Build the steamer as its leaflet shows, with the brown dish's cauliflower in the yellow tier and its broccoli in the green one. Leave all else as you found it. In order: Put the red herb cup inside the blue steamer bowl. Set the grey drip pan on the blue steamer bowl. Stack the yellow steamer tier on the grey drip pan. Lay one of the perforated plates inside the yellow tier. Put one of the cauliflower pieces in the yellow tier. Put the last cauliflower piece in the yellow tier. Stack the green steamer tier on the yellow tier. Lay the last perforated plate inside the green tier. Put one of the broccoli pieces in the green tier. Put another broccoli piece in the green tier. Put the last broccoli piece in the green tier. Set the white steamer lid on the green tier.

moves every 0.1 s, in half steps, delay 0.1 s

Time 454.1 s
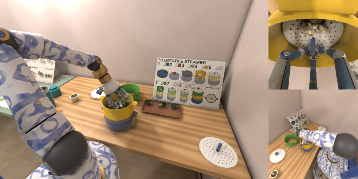C531 R486601387550586487564474573035t500475647i522512647m478513647e414513334

Rt500496500i504502500m496502500
Ri503502500
hold
R500496500t500499500
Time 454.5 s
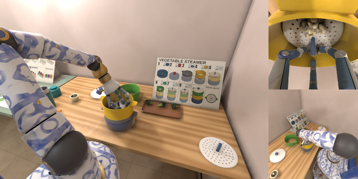C531 R486601387550586487564474573042t500471647i526514647m475515647e414513334

R500486500
R500468500
R500444500
R501430504501500502500
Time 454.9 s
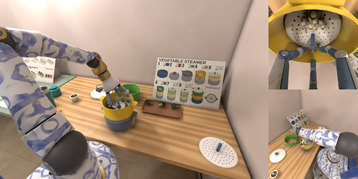C531 R486594387550586487564474573043t500471647i526514647m474515647e415510331

R501432514502502506500
R503444533503504510500t500496500i503502500m497502500
R505462562505504516500t500491500i508505500m492505500
R505482585506504518500t500486500i512507500m488507500e533514568
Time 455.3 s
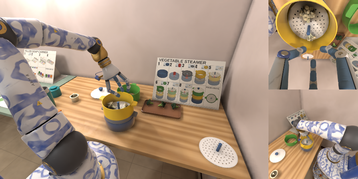C531 R486581395542590489567477571050t500467647i529516647m472516647e422507332

R508500598508506519500t500483500i515509500m485509500e529528586
R509512605509506521500t500482500i516509500m484509500e537534593
R510520607510506523500t500482500i516510500m484509500e544540592
R509528605510506523500t500482500i516510500m484509500
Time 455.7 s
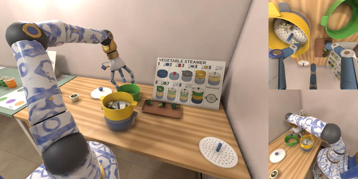C531 R488583417528596492573484566092t500445647i546526647m454527647e430515352

R509534605510506523500t500482499i516510499m484509499
R509538602510506523500t500482499i516509499m483510499
R507548593509506524500t500485500i516509498m483510498
R506554579509504521500t500485498i516509496m484509496
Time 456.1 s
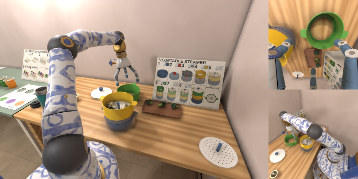C531 R489591439511599496578493562138t500423646i566538647m433539647e444528370

R506556556508504517500t500483493i516509492m485509492
R503550533507504515500t500484490i516509489m485509489
R502538516506502511500t500486490m489506491
R501524507504502505500t500492494
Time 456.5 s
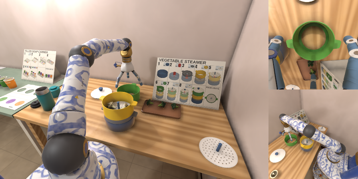C531 R489602448501600500580499560142t500404637i584549637m416549637e451535376

hold
R500504500501500502500
hold
hold
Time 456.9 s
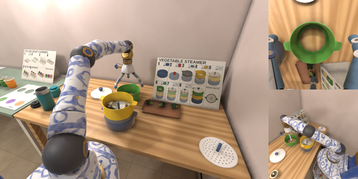C531 R489603448500600500581500559142t500400635i587550635m414550635e451536376

R496512501
R493528501
R491548502e485518510
R493558501t500504503i498499502m502499502
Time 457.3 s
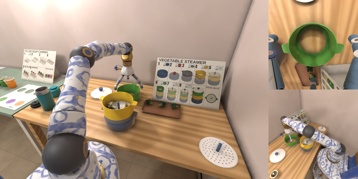C531 R488609448500600500580500559142t500400635i587550635m414550635e450538377

R497548500t500509507i493496506m507496506
R499530498t500513509i490494508m510494509
R500514500t500512508i488493509m510494508
R500504500t500507504i492496505m507496505
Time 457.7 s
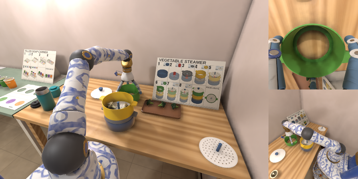C531 R488617448500600500581500559142t500410642i579545642m419547641e448540379

Rt500503500i494497502m508495503
Rt500510503i486492505m516490507
Rt500515505i480488507m523487508
Rt500515505
hold
Ri481491507m520488508
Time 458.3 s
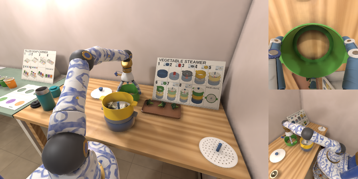C531 R488617448500600500580500559142t500412642i576543642m422545641e448540379

Rm519487508
hold
R500498500
R500490500500502500500
R500478500500506500500
R500458500500514500500
R500440500500524500500
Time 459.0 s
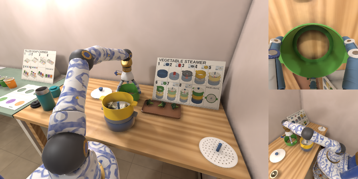C531 R488613448500600500583500556142t500412642i576543642m422545641e448538378

R502428499498530501500
R500420500498534501500
R500418500500536500500
R501418494500536500500
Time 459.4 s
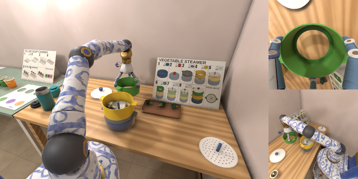C531 R487597448500600500594500535142t500412642i576543642m422545641e451535376

R498424478500534500500e495478484
R495432461500534500500t500515506i482491507m519487508e477466474
R490442445500536500500
R491450433497536500500
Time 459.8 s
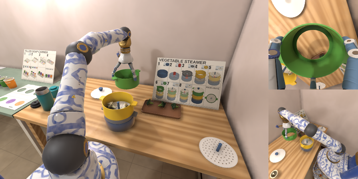C531 R487581442500600501600500509142t500412642i576543642m422545641e447527370

R490458429497534500500
R489464427499534498500
R488468423499536498500
R488470423497536500500
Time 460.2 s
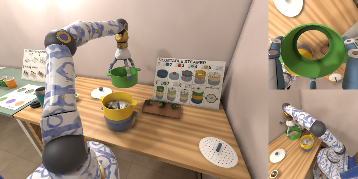C531 R484573427500600501598500481142t500412642i575543643m422544641e439515357

R491472423497536500500e470464439
R490472422497534500500m518486508e472468438
R487474421497534500500e475470433
R490476422499536498500e477472432
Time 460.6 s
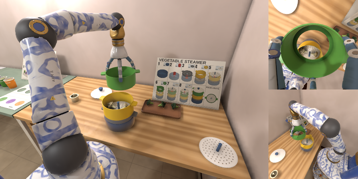C531 R482567409500600501589500455142t500412642i575543643m422544641e433508342

R489482425499534498500t499515505i484491506e476478437
R489490427498530501500e474486444
R491504443497526500500e473496463
R494516459497520500500e474504480
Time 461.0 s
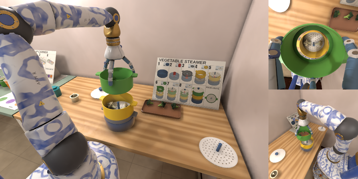C531 R480564393499600501575501434142t500412642i575543643m421544641e427504329

R498518478497514500500e481506492
R501512492499508498500t499515506i484490506m519487508
R500506497t499516506
Rt499516506
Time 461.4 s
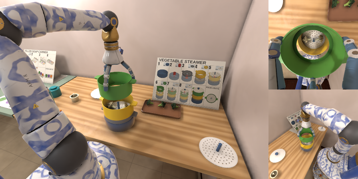C531 R479567389500600501568500427142t500411642i575543643m421544641e424505328

R498500501498500501500t499516506i485491506
Rt499516506
R500500500500500500500t498516506
Rt498516506
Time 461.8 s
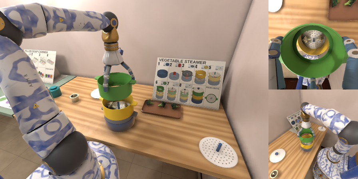C531 R479568389500600500568500427142t500411642i575543643m421544641e425505329

Rt498516506
Rt498516506
R500500500t498516506
R503508500t498516506
R504518499t498516506
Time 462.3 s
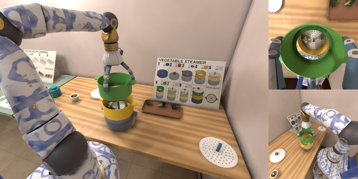C531 R479569389500600500568500427142t500411642i575543643m421544641e425505329

R504532499t498516506
R504544499t498516506
R503544500t498516506i486491506
R502536499t498516506
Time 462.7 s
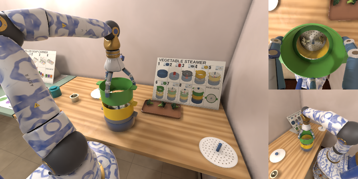C531 R480577389500600500568500427142t500411642i575543643m421544641e424506331

R502524499t498517506
R500514500t498516506m519486508
Rt498516506
Rt498517506
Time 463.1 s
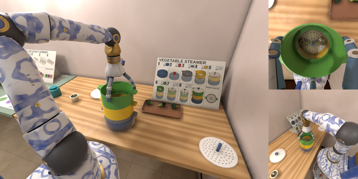C531 R480581389500600501568500427142t500411642i576543643m421544641e424506331

Rt498517506
Rt498517506
Rt498512505i489493505m514490507
Rt499504502i496498502m505497503
Rt500499500i501500500m499500500
Rt500499499i501501499m499500499
Rt500499499i501501499m499500499
R500498500t500498498i501501498m499501498
Rt500493495i505503496m495503496
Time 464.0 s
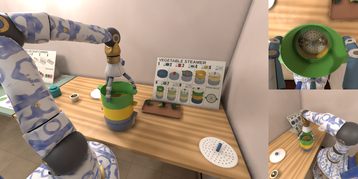C531 R480581389500600500568500427142t500409641i578545641m419545639e424506331

Rt500490492i509506493m491506493
Rt500492494m493505495
Rm497503498
R500494500
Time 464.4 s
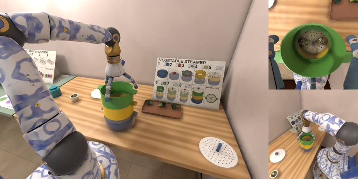C531 R480581389500600500568500427142t500400633i586550635m412551634e424506331

R500484500i502501499
R504468499
R508448497
R521440491t500503503i495497504m503498502
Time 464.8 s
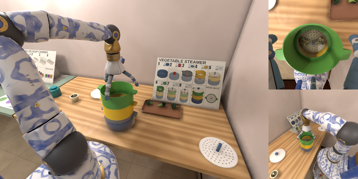C531 R480576389500600500568500427142t500399633i588551634m412551634e425505330

R540448484t500509508i489494509m508495507
R564466475t500510508i490494508m509495507
R585486466t500511508i490494508m510494507
R594502462t500512507i489494506m511493507
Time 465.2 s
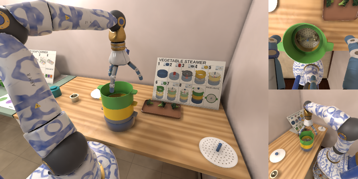C531 R491566384500600500568500427142t500407640i579546641m419547640e433502330

R597514462t500510506i489494505m511494506e566484499
R596522463t500509503i490494503m509495504
R596528463t500507501i491495501m508495502
R593532463t500506500i490494500m510494501
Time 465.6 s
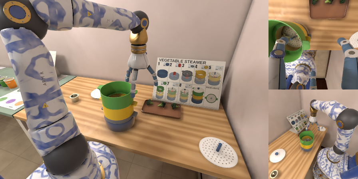C531 R513570376499600500568501427142t500420647i567539647m431540646e448500331

R593534463t500505500i490494500m510494500
R594534464t500506500i490494500m510495500
R594534464t500509500i490494500m509495500
R596534463502500499500t500509500i490494500m510495500
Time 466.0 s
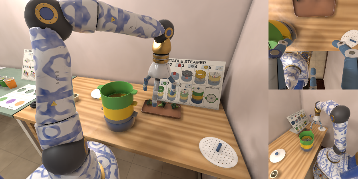C531 R533577367499600500568500427118t500428647i555532647m443533647e460503340

R596536463t500509500i490494500m510494500
R593536463t500508500i490494500m509494500
R593536463t500508500i490494500m510494500
R593536463t500509500i490494500m510494500
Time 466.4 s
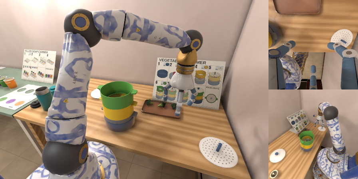C531 R554584359499600500568501427093t500439647i543525647m454526647e477510348

R596538463t500509500i490494500m510494500e584546523
R594540464t500510500i489494500m511494500e586552516
R590544465t500509500i489494500m511494500
R585550466t500511500i489494500m511494500
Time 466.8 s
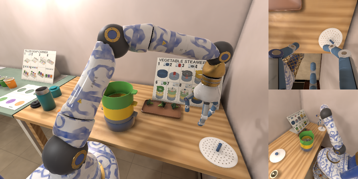C531 R574592350499600500568500427067t500451647i531518647m466519647e496521350

R578556470t500512500i494496500m511494500
R563560476t500512500i495497500m505497500
R543558484t500513500i496498500m505497500
R525550493t500514500m504498500
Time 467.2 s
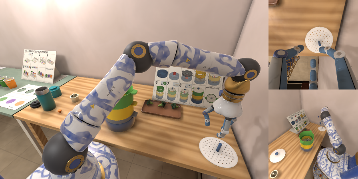C531 R589604344499600500568500427043t500465647i522513647m477514647e510531348

R510534497t500504499i494497498m507496498
R503518500t500502499i499499499m502499499
Rt500503500
Rt500504500i502501501
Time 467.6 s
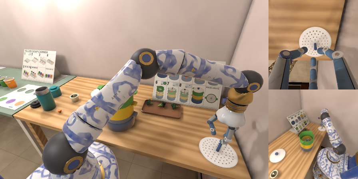C531 R592611343500600500569500427031t500473646i518511646m481511646e512533348

R500500500
hold
R502506499
R505514496
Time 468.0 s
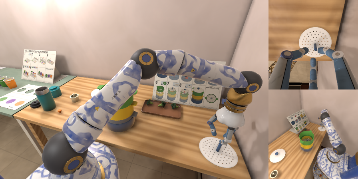C531 R592611343500600500569500427030t500476647i520512647m480512646e512534349

R508528494
R509542495
R506544498500502500500t500505500i495497500m503498501
R503532498t500511500i490494500m508495501
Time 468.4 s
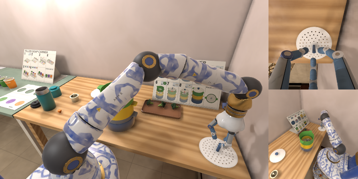C531 R593618342500600500568500427030t500477647i520512647m480511646e515538349

R499518498t500512500i490494500m510494500
Rt500503499i496498498m504498498
R500502500t500508496i489494494m511494494
Rt500512494i483491490m516491490
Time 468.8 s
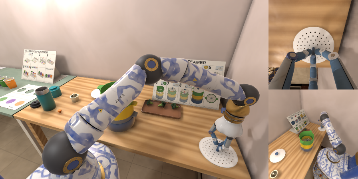C531 R593622342500600500568500427011t500486646i511506646m488507646e515538349

Rt500514494i482490490m518490490
Rt500513494
Rt500513493i483490489
Rm517490489
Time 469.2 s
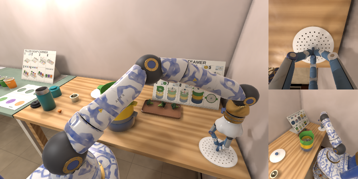C531 R594622342500600500568500427006t500489646i509505646m490506646e515538349

Rm518490488
Rt500514492i482490488
Rm518489488
R500492500
R500480500
R495462504e491488502
R488436507e478474502
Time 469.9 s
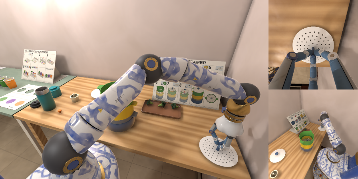C531 R594619342500600500568500427006t500489646i509505646m490506645e514537349

R473418511e467458500
R455410517e451448503
R442412523e438444505
R429418530
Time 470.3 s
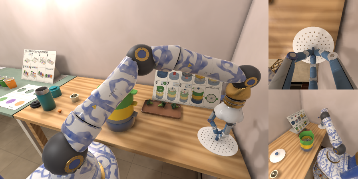C531 R586601345501600500568500427006t500489646i509505646m490506645e503526350

R422426533
R418434534
R413440535
R409444536
